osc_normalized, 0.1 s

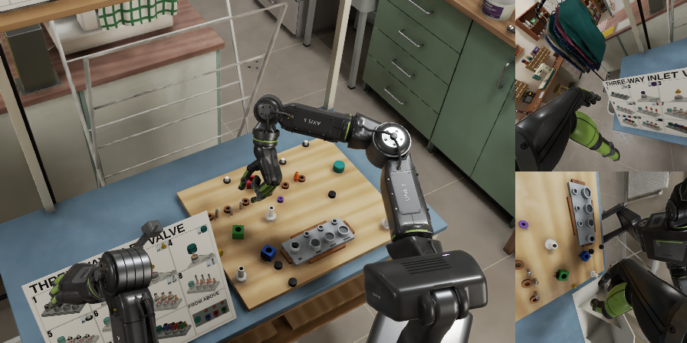R 492 -329 205, 46 45 -76, -89 22 -41, 16, tips 15 25 124, 16 68 126, 6 43 74, -10 40 66, -21 39 60. L 567 163 371, 0 0 -100, -100 0 0, 96, tips 15 12 123, 21 -106 124, 4 -106 125, -13 -107 122, -28 -104 102. Base. Camera 113 527 1287, 26 -63 -73, -91 -42 3

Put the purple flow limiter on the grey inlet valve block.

[0.065, -0.011, -0.001, 0.161, 0.074, -0.222, 0.67, 0.000, 0.000, 0.000, 0.000, 0.000, 0.000, 0.000, 0.000, 0.000, 0.000, 0.000, 0.000, 0.000, 0.000, 0.000, 0.000, 0.000, 0.000, 0.000, 0.000, 0.000, -1.00, 0.000, 0.000, 0.000, 0.000, 0.000, 0.000, 0.000, 0.000, 0.000, 0.000, 0.000, 0.000, 0.000, 0.000, 0.000, 0.000, 0.000, 0.000]
